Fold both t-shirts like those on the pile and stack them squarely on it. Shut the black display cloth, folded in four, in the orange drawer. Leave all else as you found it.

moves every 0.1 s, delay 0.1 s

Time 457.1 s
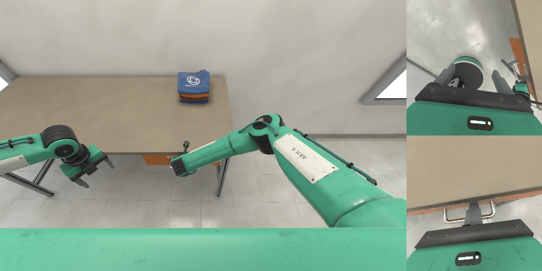C552 R478703366500581558600500500000e551600330 L404649320500600500565500576090e340567258 E500552

R501498498
R501497497
R501496495
R501495493499500500500
R501494492
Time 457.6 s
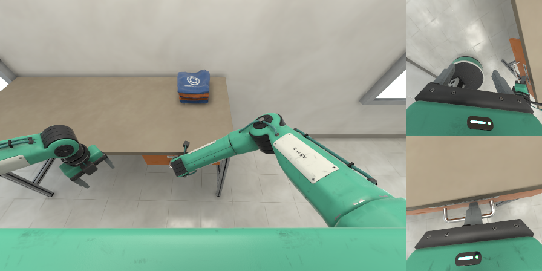C552 R478702365500581558600500500000e551600330 L404649319500600500565500576090e340567257 E500552

R501492490499500500510
R502491487498500500507
R502488486498500500507
R502486485498500500500
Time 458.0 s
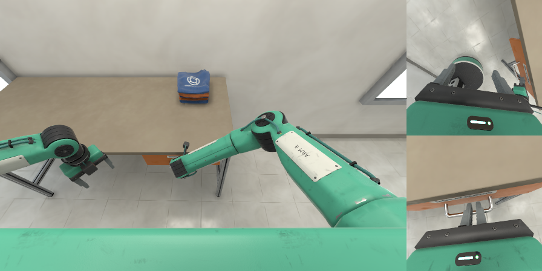C552 R479699361500582557600500500007e553598331 L404649320500600500565500576090e340567257 E500552

R503484483498499500510
R507483480495498500500
R511481479493497499510
R516479479492497498500
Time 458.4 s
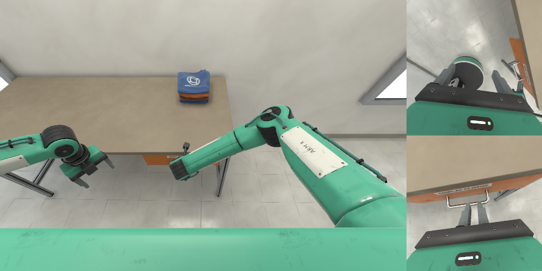C552 R480693354499585553600500501016e557594333 L404649320500600500565500576090e340567257 E500552

R520479478492496498510
R524477478492496498500
R528475478492496498509
R530475478492497498500
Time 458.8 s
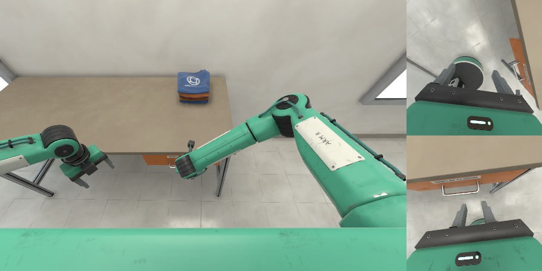C552 R488684345499590543600498507036e566585336 L404649320500600500565500576090e340567257 E500552

R532476478492496498510
R532477480492495498500
R533476481491494498508
R535476481491493498500
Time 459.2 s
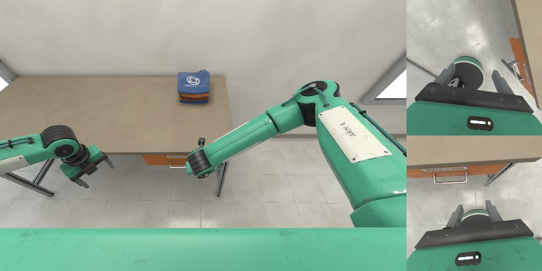C552 R500674337499595532599497514055e579575337 L404649320500600500565500576090e340567257 E500552

R538476481491492498509
R541476482491492498500
R542476483490492498507
R543477484491492498500
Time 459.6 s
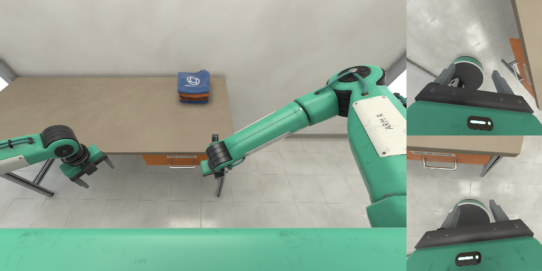C552 R515664329498598520597497525072e595564334 L404649320500600500565500576090e340567257 E500552

R542478485492492498506
R539481487492493499500
R534484489493494499503
R528487492495496499500e527490482
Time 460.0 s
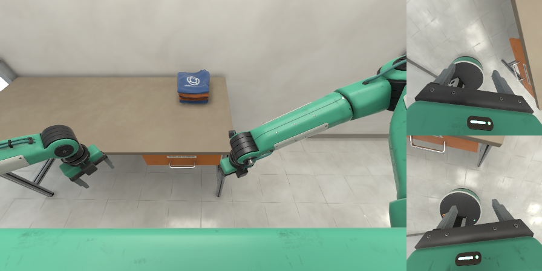C552 R530656324499600509594498535085e612553326 L403649320500600500565500576090e340567257 E500552

R523489494496497499500e526501482
R518491495497497499500
R515493495498497499500
R509496497
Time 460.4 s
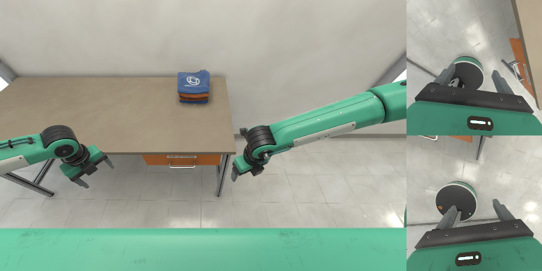C552 R541650320499600501591500541088e623551319 L403649320500600499565500576090e340567257 E500552

R504499498499500500503
R501500499
hold
hold
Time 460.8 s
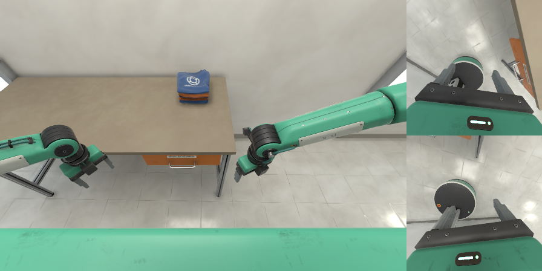C552 R543649320500600500591500542091e626551317 L403649320500600500565500576090e340567257 E500552

hold
hold
hold
hold
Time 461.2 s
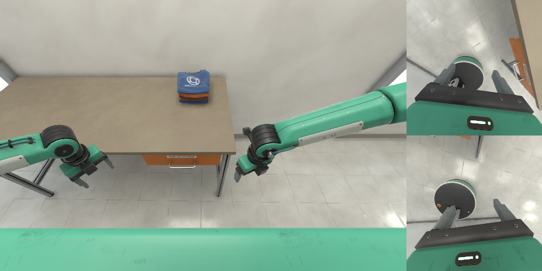C552 R543649320500600500591500542091e625551317 L403649320500600500565500576090e340567257 E500552

hold
hold
hold
hold
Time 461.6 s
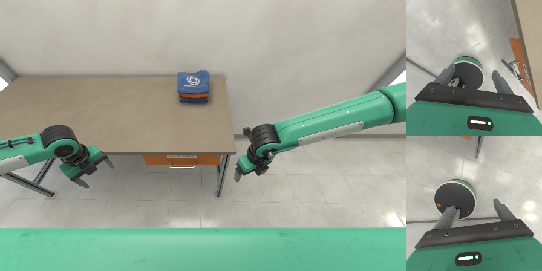C552 R543649320500600500591500542091e625551317 L403649320500600500565500576090e340567257 E500552

done
